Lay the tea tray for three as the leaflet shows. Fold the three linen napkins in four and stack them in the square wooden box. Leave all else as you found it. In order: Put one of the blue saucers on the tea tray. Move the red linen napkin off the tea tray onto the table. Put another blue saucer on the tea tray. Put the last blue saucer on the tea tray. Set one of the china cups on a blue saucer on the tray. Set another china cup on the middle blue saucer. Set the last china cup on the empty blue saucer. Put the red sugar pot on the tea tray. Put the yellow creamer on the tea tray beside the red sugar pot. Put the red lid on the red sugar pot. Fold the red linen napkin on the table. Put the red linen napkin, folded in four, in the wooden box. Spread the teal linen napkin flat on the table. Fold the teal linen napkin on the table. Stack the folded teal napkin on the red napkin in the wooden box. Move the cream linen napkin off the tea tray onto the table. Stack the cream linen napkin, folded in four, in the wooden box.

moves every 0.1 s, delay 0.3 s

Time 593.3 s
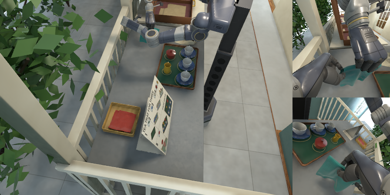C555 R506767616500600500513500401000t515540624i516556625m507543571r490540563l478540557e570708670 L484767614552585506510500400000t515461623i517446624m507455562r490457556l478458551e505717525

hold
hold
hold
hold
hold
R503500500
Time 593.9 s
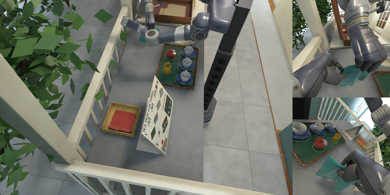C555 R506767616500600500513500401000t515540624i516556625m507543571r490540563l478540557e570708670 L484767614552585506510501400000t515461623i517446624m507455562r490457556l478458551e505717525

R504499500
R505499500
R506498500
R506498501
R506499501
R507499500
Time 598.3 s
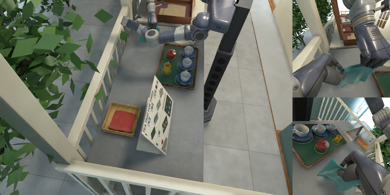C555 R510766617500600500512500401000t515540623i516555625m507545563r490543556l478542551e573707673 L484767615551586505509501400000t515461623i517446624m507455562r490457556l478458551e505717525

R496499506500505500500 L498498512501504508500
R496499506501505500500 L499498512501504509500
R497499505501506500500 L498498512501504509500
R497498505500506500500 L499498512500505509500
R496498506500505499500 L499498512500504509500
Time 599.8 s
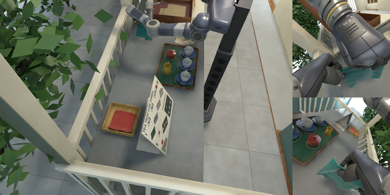C555 R503766627504600502483502401000t515540623i516555625m507545563r490543556l478542551e575705674 L478766635506600501483502401000t516461623i517446624m507455562r490457556l478458551e507709543

R500499500500501500500 L501499501
hold
hold
hold
hold
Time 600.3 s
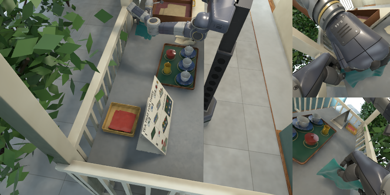C555 R502766628504600502479503402000t515540623i516555625m507545563r490543556l478542551e575705674 L477766638500600502480502402000t516461623i517446624m507455562r490457556l478458551e507708545

hold
hold
hold
hold
hold
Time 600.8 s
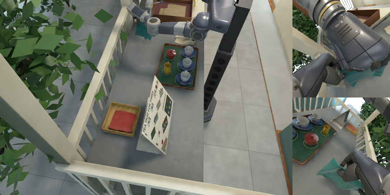C555 R502766628504600502479503402000t515540623i516555625m507545563r490543556l478542551e575705674 L477766638500600502480502402000t516461623i517446624m507455562r490457556l478458551e507708545

hold
Re497497498
Re495487497
Re494480495
Re494477494 Le501500504
Re493472492
Re493476491
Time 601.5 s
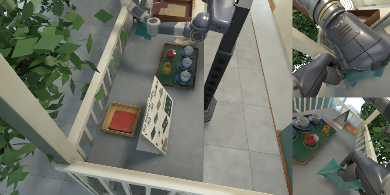C555 R502766628504600502479503402000t515540623i516555625m507545563r490543556l478542551e574701674 L477766638500600502480502402000t516461623i517446624m507455562r490457556l478458551e507708545

Re495483492
hold
hold
hold
hold
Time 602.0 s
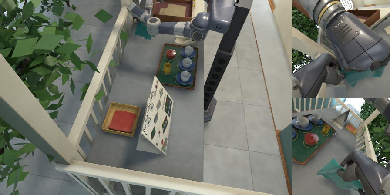C555 R502766628504600502479503402000t515540623i516555625m507545563r490543556l478542551e572689671 L477766637500600502480502402000t516461623i517446624m507455562r490457556l478458551e507708545

hold
Le501497503
Le501490503
Le501486504
Le501486506
Le501489506
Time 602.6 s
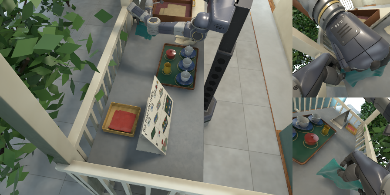C555 R502766628504600502479503402000t515540623i516555625m507545563r490543556l478542551e572689671 L477766637500600502480502402000t516461623i517446624m507455562r490457556l478458551e507706545

hold
hold
hold
hold
hold
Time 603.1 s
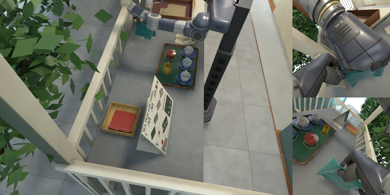C555 R502766628504600502479503402000t515540623i516555625m507545563r490543556l478542551e572690671 L477766638500600502480502402000t516461623i517446624m507455562r490457556l478458551e507701546

hold
hold
hold
hold
hold
L501499499
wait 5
B500501500
B498509502
B495521506
B493534509
B491544512
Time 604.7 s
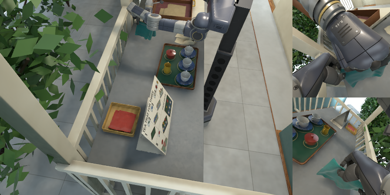C555 R501766626504600501479502402000t515540623i516555625m507545563r490543556l478542551e572690669 L477766636500600501480501402000t516461623i517446624m507455562r490457556l478458551e507701544

B489553514
L501499497 B487558515
B486560515
B487559515
R502499501 B488555515
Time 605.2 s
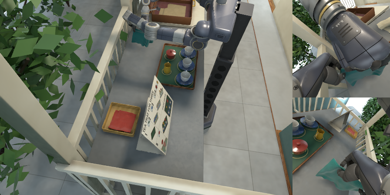C555 R492766595504600502484503401000t515540623i516555625m507545563r490543556l478542551e561689642 L467766604500600502485502401000t516461623i517446624m507455562r490457556l478458551e502701513

B490548513
L496501494502499500500 B503488498
R498500493 B508462493
B508470498
hold
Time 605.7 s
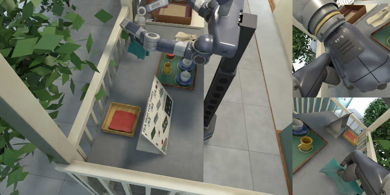C555 R488765568504600503486504401000t515540623i516555625m507545563r490543556l478542551e555690619 L466763579498600494484494401000t516461623i517446624m507455562r490457556l478458551e502698496

hold
hold
hold
hold
hold
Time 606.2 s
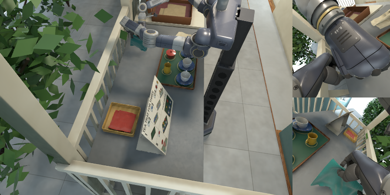C555 R489765577504600503487503401000t515540623i516555625m507545563r490543556l478542551e556689627 L465764587500600502486502401000t516461623i517446624m507455562r490457556l478458551e500700498

L502501507
hold
hold
hold
hold
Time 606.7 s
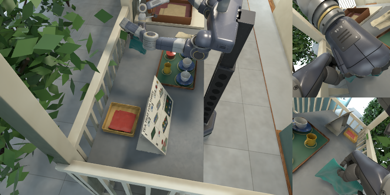C555 R489766580504600502486502401000t515540623i516555625m507545563r490543556l478542551e556690627 L466765589501600502485502401000t516461623i517446624m507455562r490457556l478458551e500701498

R501500501
hold
L502500500
hold
hold
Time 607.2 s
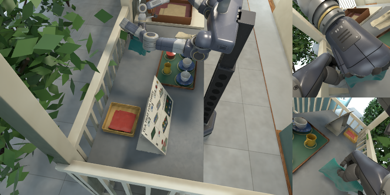C555 R489766579504600502486503401000t515540623i516555625m507545563r490543556l478542551e556690627 L466765588500600502485502401000t516461623i517446624m507455562r490457556l478458551e500701498

hold
hold
hold
hold
hold
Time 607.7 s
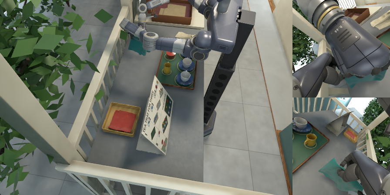C555 R489766579504600502486503401000t515540623i516555625m507545563r490543556l478542551e556690627 L466765588500600502485502401000t516461623i517446624m507455562r490457556l478458551e500701498

hold
hold
hold
hold
hold
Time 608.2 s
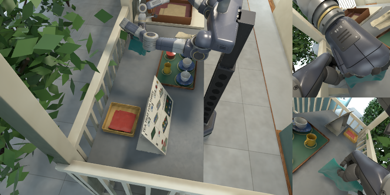C555 R489766579504600502486503401000t515540623i516555625m507545563r490543556l478542551e556690627 L466765588500600502485502401000t516461623i517446624m507455562r490457556l478458551e500701498

hold
hold
hold
hold
hold
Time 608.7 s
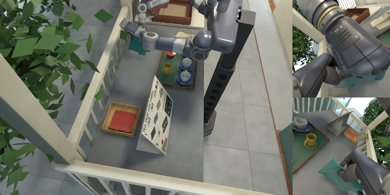C555 R489766579504600502486503401000t515540623i516555625m507545563r490543556l478542551e556690627 L466765588500600502485502401000t516461623i517446624m507455562r490457556l478458551e500701498

hold
hold
hold
hold
hold
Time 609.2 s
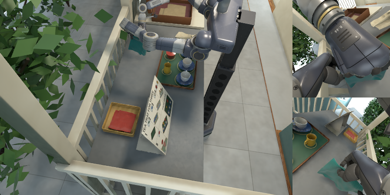C555 R489766579504600502486503401000t515540623i516555625m507545563r490543556l478542551e556690627 L466765588500600502485502401000t516461623i517446624m507455562r490457556l478458551e500701498

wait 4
B498499500
B488496501
B475493502
B467491502
B470492501
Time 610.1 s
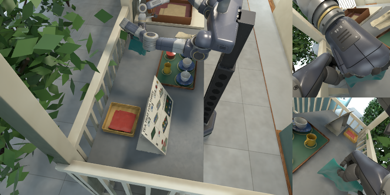C555 R489766579504600502486503401000t515540623i516555625m507545563r490543556l478542551e558690627 L466765588501600502485502401000t516461623i517446624m507455562r490457556l478458551e503701498

B482495501
B494503502
B499514504
B499528506
B497539509
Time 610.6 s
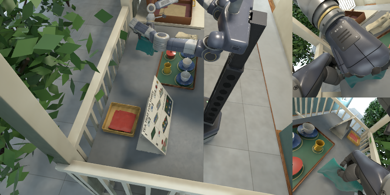C555 R505765576503600502487502401000t515540623i516555625m507545563r490543556l478542551e570690624 L482764585499600502486502401000t516461623i517446624m507455562r490457556l478458551e515701496

B494549511
B491556513
B491560514
B491560515
B492558514
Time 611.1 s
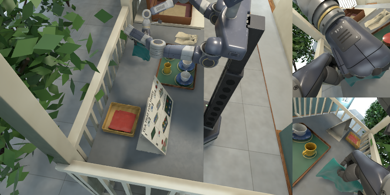C555 R496766553504600502490503401000t515540623i516555625m507545563r490543556l478542551e561689600 L473765562500600502489502401000t516461623i517446624m507455562r490457556l478458551e510701468

B493554513
B494547511
B495538509
B497526507
B498513504
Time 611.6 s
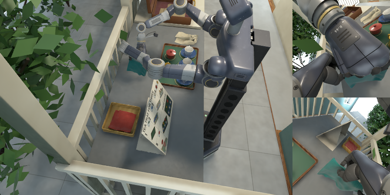C555 R487766512504600503496503400000t515540623i516555625m507545563r490543556l478542551e550690567 L463765519500600503495503400000t516461623i517446624m507455562r490457556l478458551e506701433

hold
hold
hold
hold
hold
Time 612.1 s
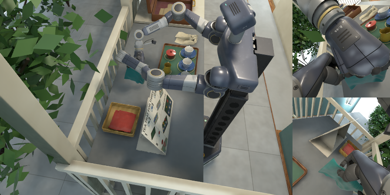C555 R486766504504600503497503400000t515540623i516555625m507545563r490543556l478542551e548690559 L462765511500600503496503400000t515461623i517446624m507455562r490457556l478458551e506701425

hold
hold
hold
hold
hold
